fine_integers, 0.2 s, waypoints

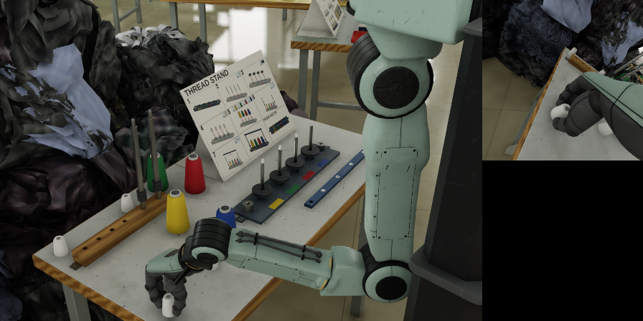R 416 218 790, 0 0 -100, 100 1 0, 24, tips 20 32 148, 31 76 150, 9 74 150, -13 49 74. Camera -336 761 1695, 60 -62 -51, -72 -69 -1
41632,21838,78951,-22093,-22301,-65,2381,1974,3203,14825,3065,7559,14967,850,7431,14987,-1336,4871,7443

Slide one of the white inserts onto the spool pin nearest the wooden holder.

41792,20824,81543,-22092,-22299,-47,927,2025,4218,14588,2965,6965,14802,827,6841,14783,-1336,4971,7143
